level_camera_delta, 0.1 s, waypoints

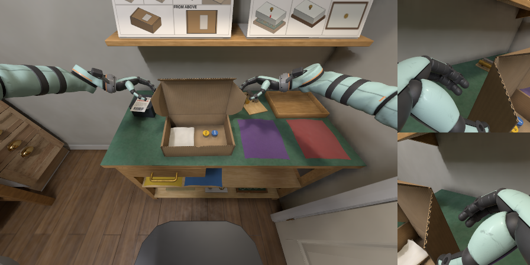R 191 317 447, -80 50 -33, -39 0 92, 51, tips 13 8 104, 18 71 105, 4 71 105. L -196 317 443, 80 50 -32, -37 0 -93, 50, tips 12 -8 104, 18 -71 105, 3 -70 105. Base. Head 0 43. Camera 536, 0 79 62, 100 0 0

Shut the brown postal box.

R492500500500500500500t500500500i500499500m500500500 L500500500502501500501t500500500i500501500m500500500 B500499500 E499500
